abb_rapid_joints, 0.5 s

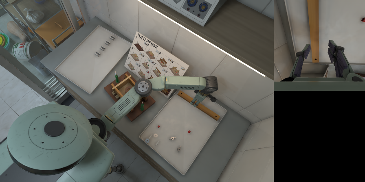R joints 1 105 94 54 75 96 33, 802 -317 100, -2 0 -100, -100 -3 2, 56. Torso joints 615. Base. Camera 234 -267 1212, 31 24 -92, 63 -77 1
MoveAbsJ [1.4,104.7,94.1,53.7,75.0,96.0,32.9], vmax, fine, tool0;
g_MoveTo 55.7;
Set_torso [615.2];
Set_base [0.0,0.0,0.0];

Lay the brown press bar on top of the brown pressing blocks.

MoveAbsJ [8.9,100.5,96.6,42.8,77.9,92.9,36.2], vmax, fine, tool0;
